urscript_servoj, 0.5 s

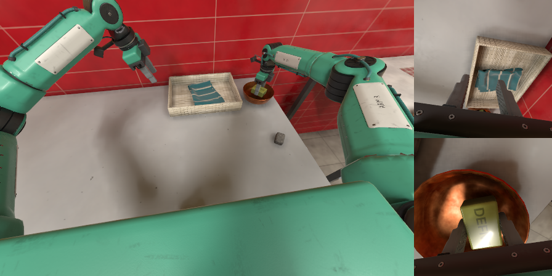R joints 90 33 -109 45 -77 77 -31, 779 -414 33, 0 0 -100, 65 -76 0, 50. L joints 86 33 -68 89 89 -91 -35, 670 118 242, 15 -30 -94, 99 3 15, 45. Torso joints 570. Base. Head -9 54. Camera 129 -12 551, 57 -9 -82, -15 -99 0
servoj([1.5720, 0.5819, -1.9007, 0.7788, -1.3362, 1.3389, -0.5402]) # right
rq_move(140) # right
servoj([1.5036, 0.5741, -1.1784, 1.5516, 1.5489, -1.5879, -0.6055]) # left
rq_move(151) # left
set_torso([0.570])
set_base([0.000, 0.000, 0.0000])
set_head([-0.1487, 0.9505])

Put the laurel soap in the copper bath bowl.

servoj([1.5654, 0.5810, -1.9002, 0.7757, -1.3370, 1.3336, -0.5418]) # right
rq_move(154) # right
set_base([0.000, 0.000, 0.0001])
set_head([-0.1474, 0.9502])
